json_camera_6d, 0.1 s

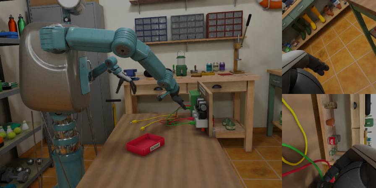R 231 68 1195, 67 73 12, -3 -13 99, 0, tips 20 41 123, 18 55 125, 6 45 64. L -103 -13 1526, -5 98 19, -100 -4 -5, 96, tips 15 12 123, 21 -106 124, 4 -106 125. Base. Camera 371, -6 -98 -20
{"right": {"position": [0.231, 0.068, 1.195], "rotation": [-0.741, 0.668, 0.070, -0.028, -0.135, 0.990], "gripper": 0.000, "thumb": [0.020, 0.041, 0.123], "index": [0.018, 0.055, 0.125], "middle": [0.006, 0.045, 0.064]}, "left": {"position": [-0.103, -0.013, 1.526], "rotation": [0.043, 0.193, -0.980, -0.998, -0.038, -0.051], "gripper": 0.096, "thumb": [0.015, 0.012, 0.123], "index": [0.021, -0.106, 0.124], "middle": [0.004, -0.106, 0.125]}, "base": [0.000, 0.000, 0.000]}

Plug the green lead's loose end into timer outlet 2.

{"right": {"position": [0.247, 0.066, 1.188], "rotation": [-0.727, 0.682, 0.080, -0.010, -0.127, 0.992], "gripper": 0.001, "thumb": [0.018, 0.063, 0.113], "index": [0.021, 0.030, 0.112], "middle": [0.006, 0.045, 0.064]}, "left": {"position": [-0.101, -0.012, 1.526], "rotation": [0.043, 0.193, -0.980, -0.998, -0.040, -0.051], "gripper": 0.096, "thumb": [0.015, 0.012, 0.123], "index": [0.021, -0.106, 0.124], "middle": [0.004, -0.106, 0.125]}, "base": [0.000, 0.000, 0.000]}
